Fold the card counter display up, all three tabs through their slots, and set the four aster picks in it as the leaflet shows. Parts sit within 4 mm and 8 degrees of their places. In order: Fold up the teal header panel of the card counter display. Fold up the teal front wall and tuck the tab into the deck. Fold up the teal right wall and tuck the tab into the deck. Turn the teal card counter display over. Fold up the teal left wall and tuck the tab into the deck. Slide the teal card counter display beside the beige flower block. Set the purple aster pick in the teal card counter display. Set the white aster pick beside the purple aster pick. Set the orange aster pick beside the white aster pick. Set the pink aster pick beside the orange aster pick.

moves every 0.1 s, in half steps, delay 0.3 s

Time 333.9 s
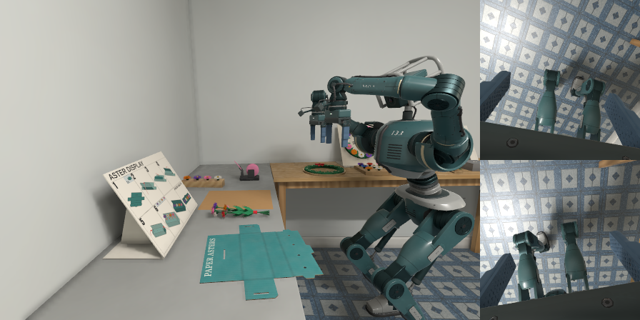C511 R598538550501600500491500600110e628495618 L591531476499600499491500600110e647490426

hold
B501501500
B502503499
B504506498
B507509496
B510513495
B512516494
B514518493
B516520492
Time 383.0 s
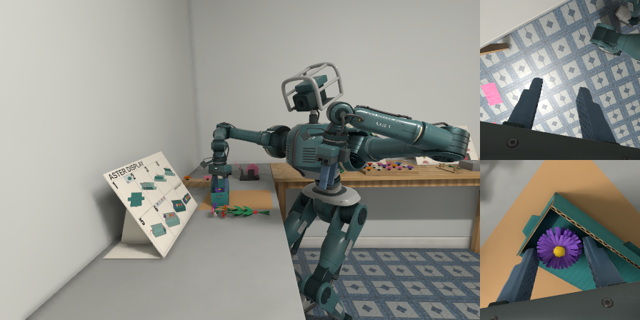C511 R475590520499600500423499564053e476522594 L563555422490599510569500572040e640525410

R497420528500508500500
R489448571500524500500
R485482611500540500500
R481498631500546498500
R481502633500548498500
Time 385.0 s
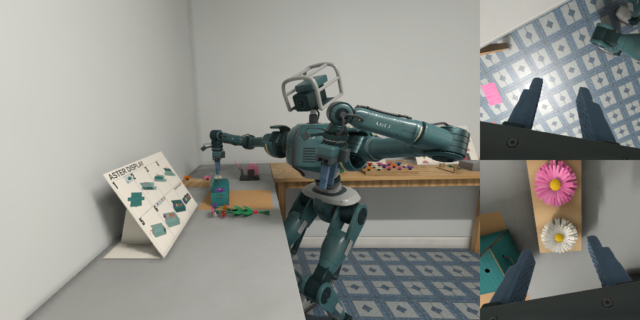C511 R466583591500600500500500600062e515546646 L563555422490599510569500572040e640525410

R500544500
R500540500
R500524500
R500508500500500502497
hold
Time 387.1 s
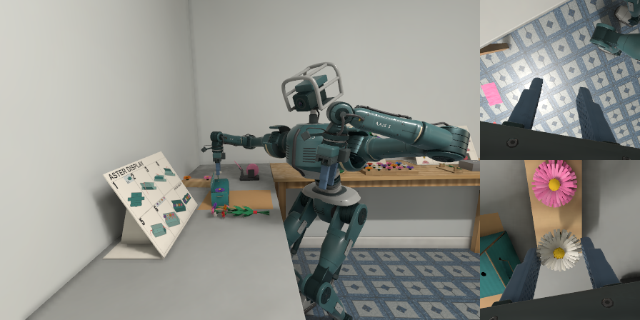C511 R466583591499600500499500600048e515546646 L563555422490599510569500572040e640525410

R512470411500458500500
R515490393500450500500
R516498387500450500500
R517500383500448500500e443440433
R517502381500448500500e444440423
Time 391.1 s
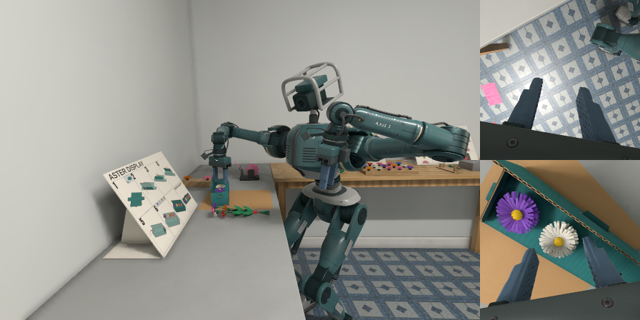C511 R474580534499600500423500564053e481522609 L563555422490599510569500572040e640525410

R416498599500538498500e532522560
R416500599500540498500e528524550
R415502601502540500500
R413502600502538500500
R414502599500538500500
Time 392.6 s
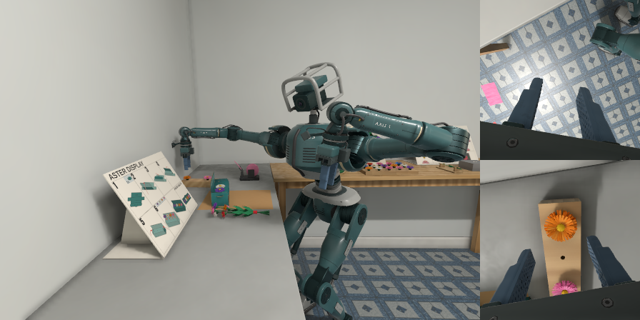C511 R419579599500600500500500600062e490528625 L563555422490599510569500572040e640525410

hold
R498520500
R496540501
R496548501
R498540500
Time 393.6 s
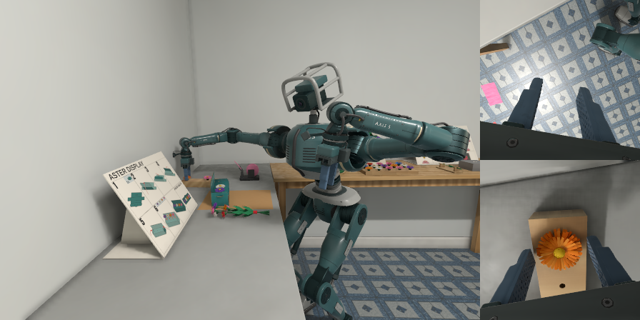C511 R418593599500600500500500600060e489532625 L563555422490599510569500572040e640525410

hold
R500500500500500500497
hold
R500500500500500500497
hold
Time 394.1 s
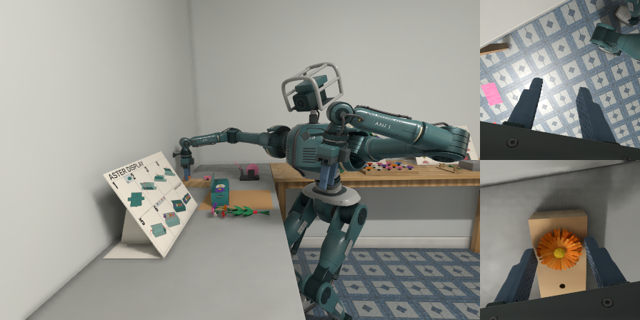C511 R418593599500600500500500600053e489532625 L563555422490599510569500572040e640525410

R500500500500500500497
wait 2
R500496500
R500474500500500500497
R502446500
R502422500
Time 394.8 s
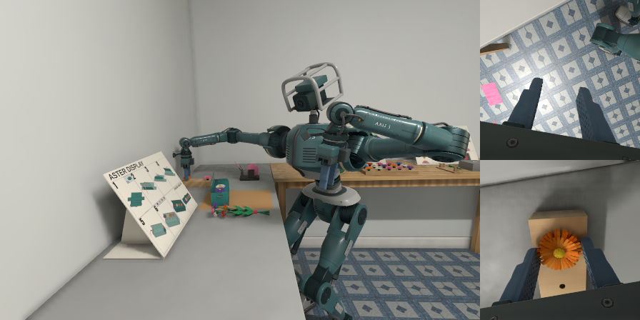C511 R418593599500600500500500600048e489532625 L563555422490599510569500572040e640525410

R502410498
R510402490500498500500
R524406478500492500500e502472498
R551436454500478500500e512482512
R575470434500464500500
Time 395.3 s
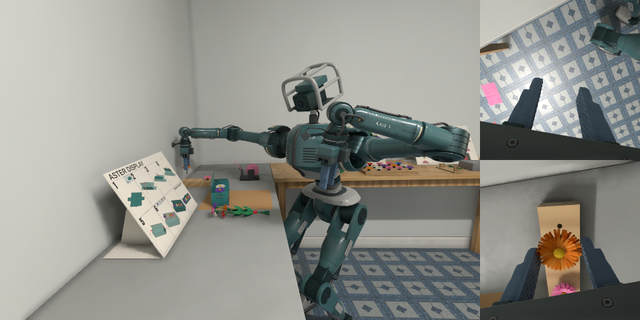C511 R419572598499600500499500600048e490528624 L563555422490599510569500572040e640525410

R585492423502460498500
R587498420502460498500
R590502418500460498500
R590502416498460500500
R588502416498460498500
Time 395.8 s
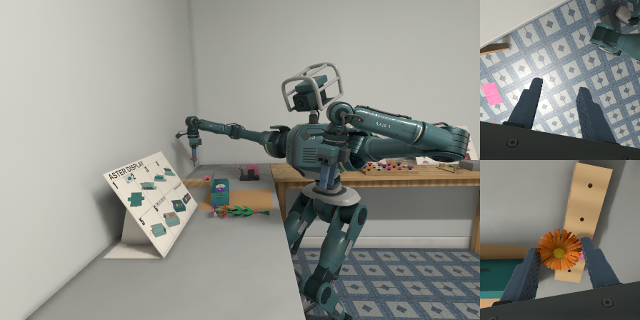C511 R436563583499600501473499596048e493527628 L563555422490599510569500572040e640525410

R588502416500458498500e490484486
R590504414500458500500e486476477
R587506420500462498500e483472471
R570520435498468498500e484484475
R549538452498476498500
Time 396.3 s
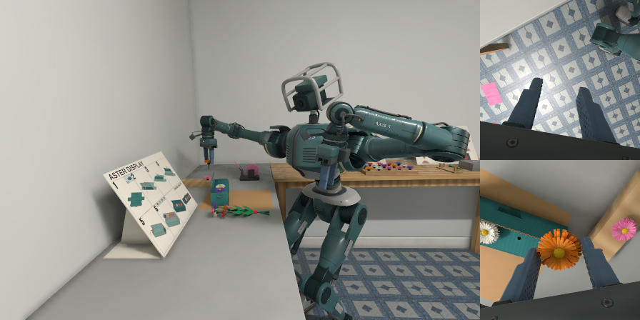C511 R462563558498600501436498577048e491524626 L563555422490599510569500572040e640525410

R525556474498488498500
R508560489
R502540498
hold
hold
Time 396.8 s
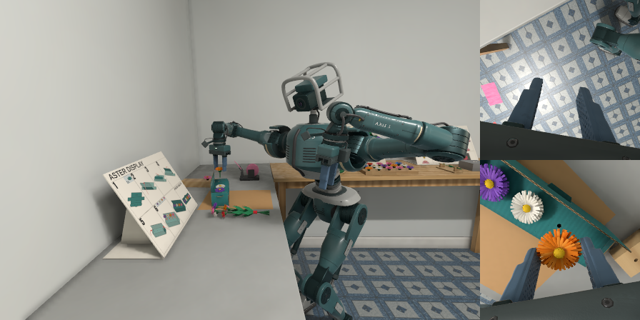C511 R474572548499600501423499564048e488523621 L563555422490599510569500572040e640525410

hold
R500512502
R501524504
R501526504
R502524502
R500524502
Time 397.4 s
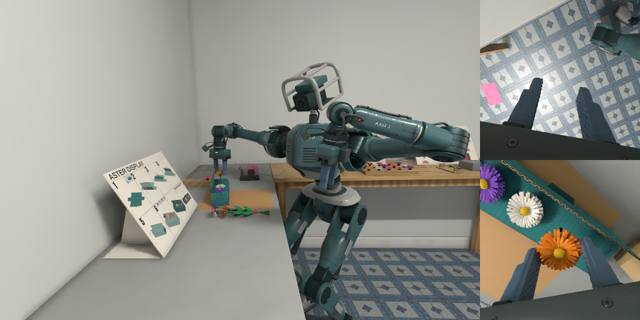C511 R474577548500600500423500564048e488525622 L563555422490599510569500572040e640525410

R500522500
R500512500
hold
R500500500
hold
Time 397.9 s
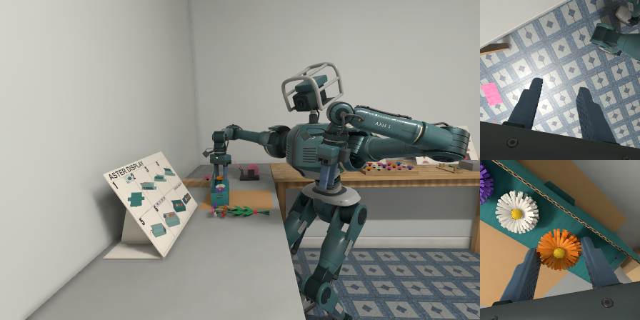C511 R474583548500600500423500564048e488527622 L563555422490599510569500572040e640525410

R500502500
R500512500
R500522500
R500528500
R500526500
R500516500
R500504500500500500505
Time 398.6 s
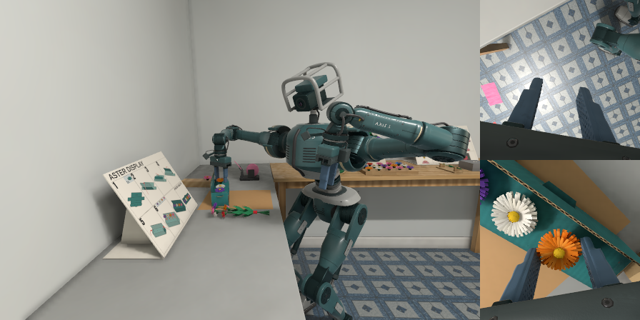C511 R474587548500600500423500564048e488528622 L563555422490599510569500572040e640525410

hold
R500496500
R500470500
R500442500e504480501
R499422504e506474501
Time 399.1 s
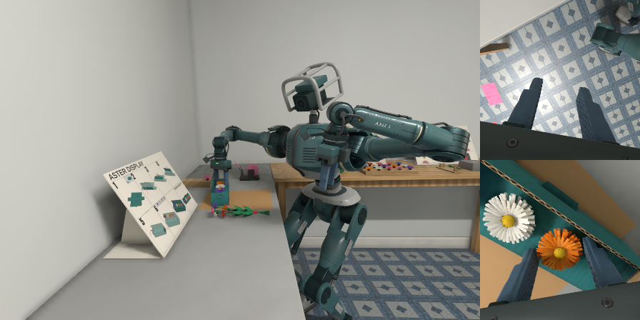C511 R474589548500600500423500564053e488529622 L563555422490599510569500572040e640525410

R494420511500504500500
R479446539500520500500
R464478569500540500500
R455494585500550500500
R454500589500550500500
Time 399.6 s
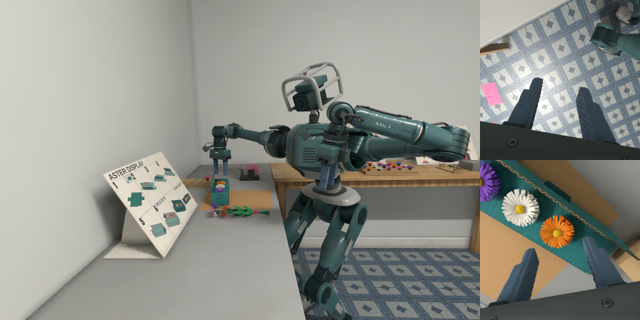C511 R474574549499600500424500565053e489525623 L563555422490599510569500572040e640525410

R452500589500550500500
R452500591500550500500
R452502591500550498500
R454504589502548500509
R461518574502542500500
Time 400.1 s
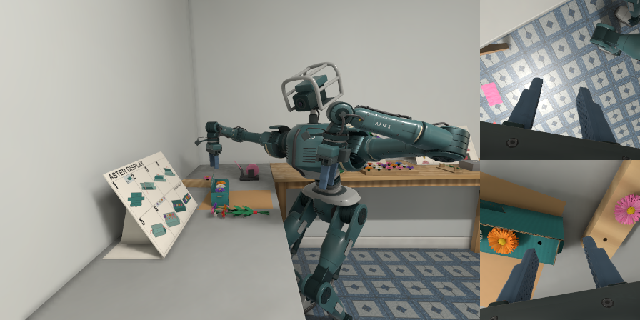C511 R461571573499600499462500593053e501534637 L563555422490599510569500572040e640525410

R470536556500532500500
R483554529500518500500
R492562511
R498542500
hold
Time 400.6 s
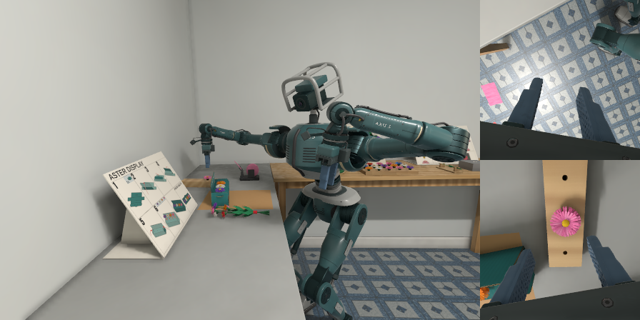C511 R450576593500600499499501600062e506539641 L563555422490599510569500572040e640525410

hold
hold
hold
R502520500
R504540501
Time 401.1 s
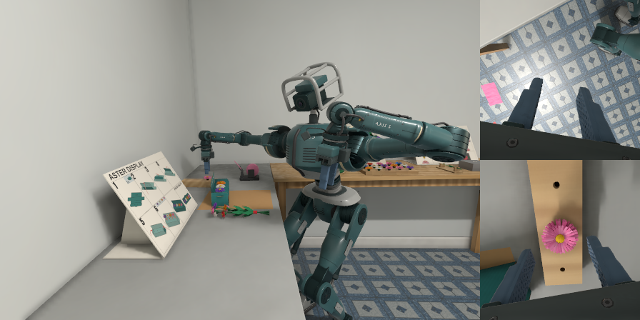C511 R450584593500600500500500600062e507540642 L563555422490599510569500572040e640525410

R502546502e506510501
R500540500e504508501
R500522500e504504501
R500508500502500500497e500502498
hold
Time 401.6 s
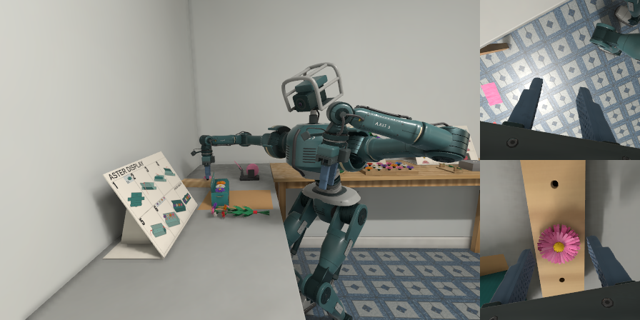C511 R450592594500600500500500600062e508541642 L563555422490599510569500572040e640525410

hold
R500498500500500500497
hold
R500500500500500500497
hold
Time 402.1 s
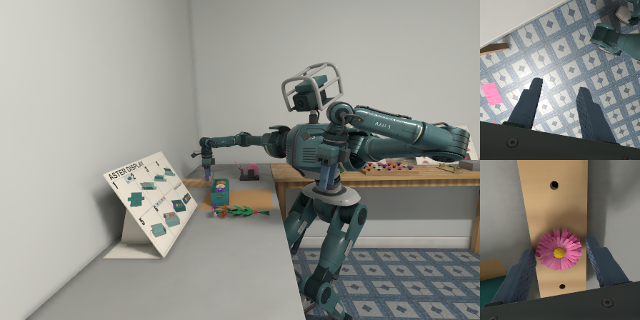C511 R450593594500600501500499600056e508541642 L563555422490599510569500572040e640525410

R500500500500500500497
hold
R500500500500500500497
hold
hold
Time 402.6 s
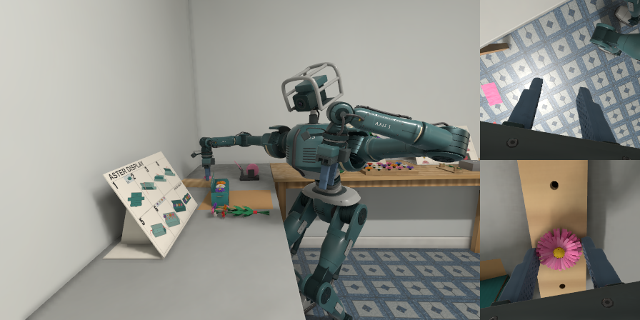C511 R450593594500600501500499600048e508541642 L563555422490599510569500572040e640525410

R500496500
R500472500500500500497
R502442500
R502414498
R503400496
R510402488498508500500
R521414473498516500500
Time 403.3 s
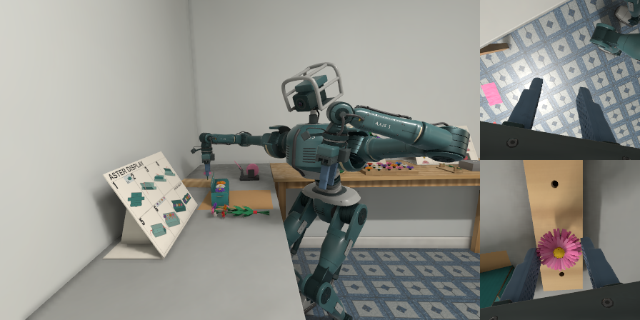C511 R451582594500600500500500600048e507540642 L563555422490599510569500572040e640525410

R534444455500532500500
R545476439500548500500
R551494432500554500500
R551498430500554500500
R552500426498554500500
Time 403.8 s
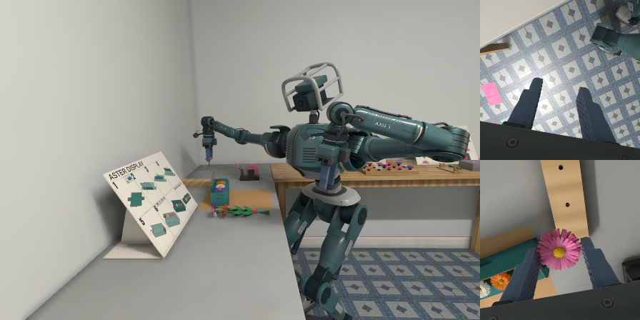C511 R456563586499600500518500598048e503536639 L563555422490599510569500572040e640525410

R551504428498552500500
R543518441498544500500e483480481
R532534455498534500500e488486486
R517552475498520500500e497498495
R505562493
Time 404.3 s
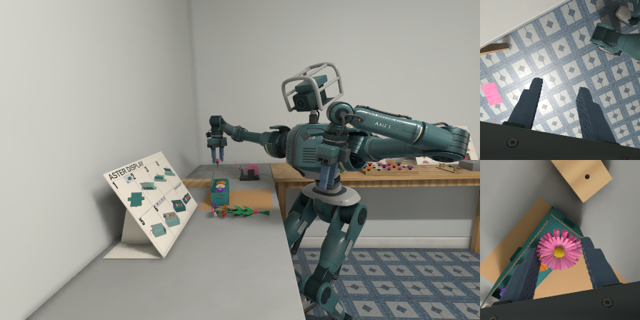C511 R471565565499600501565500576048e497530633 L563555422490599510569500572040e640525410

R500540500
R500514500
hold
hold
R499512496
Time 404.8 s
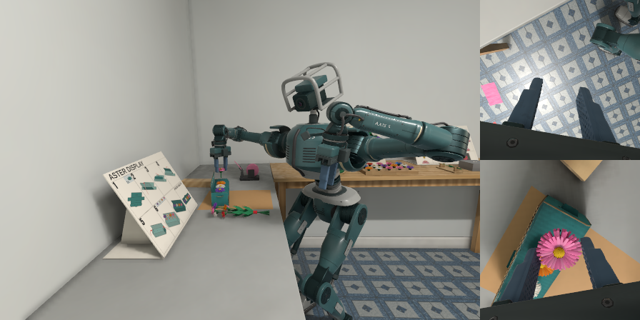C511 R474575562499600500572500569048e497531633 L563555422490599510569500572040e640525410

R499522492
R501526492
R500524498
R500524500
R500522500
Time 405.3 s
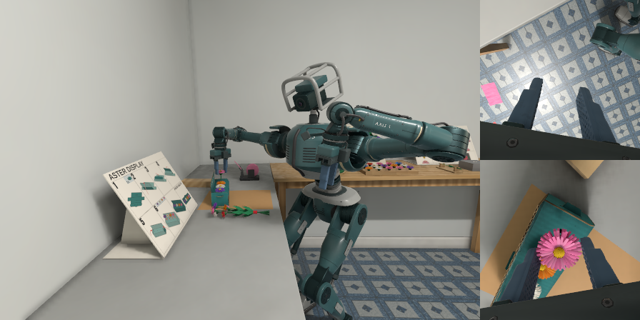C511 R474578561499600500572500570048e496531633 L563555422490599510569500572040e640525410

R500512500
hold
R500500500
hold
R500502500
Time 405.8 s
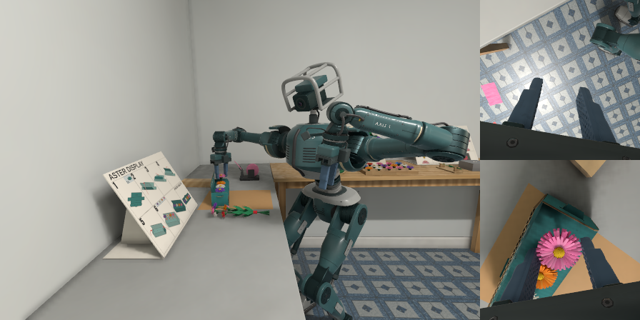C511 R474583561499600500572500570048e496532633 L563555422490599510569500572040e640525410

R500512500
R500522500
R500528500
R500526500
R500516500
R500506500500500500505
hold
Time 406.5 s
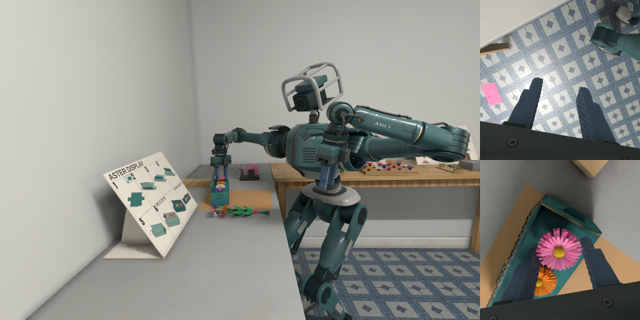C511 R474588561500600500572500570048e496533633 L563555422490599510569500572040e640525410

hold
hold
R500494500
R500470500
R500444500
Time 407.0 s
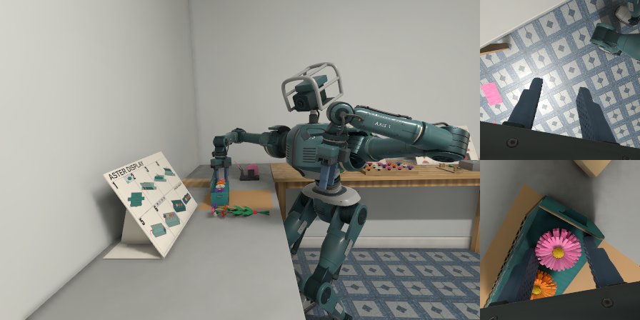C511 R474590561500600500572500570053e496534633 L563555422490599510569500572040e640525410

R502426500
R507420505
R528428525
R549440545
R561450557
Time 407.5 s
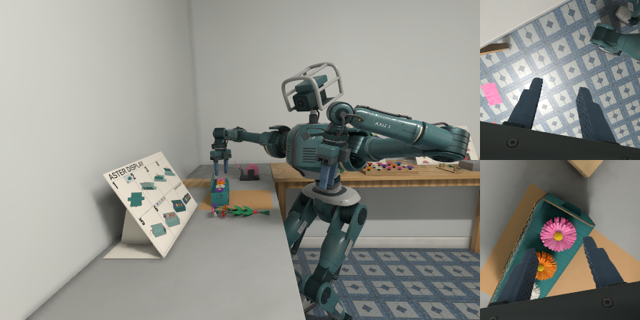C511 R474577561499600500572500570053e496532633 L563555422490599510569500572040e640525410

R561458557
R545472542
R526486525
R516492515
R514492513
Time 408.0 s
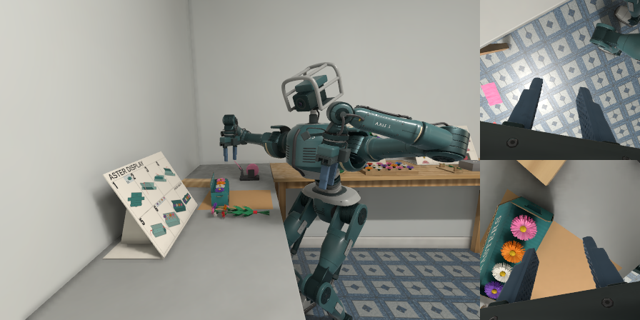C511 R487562573499600500572501570053e504536640 L563555422490599510569500572040e640525410

R516490515e516494511 Le500500502
R516490515e522488514 Le500502500
R518490515e524486514 Le502502500
R516490515e523490510
R517488517e524488514 Le500498502
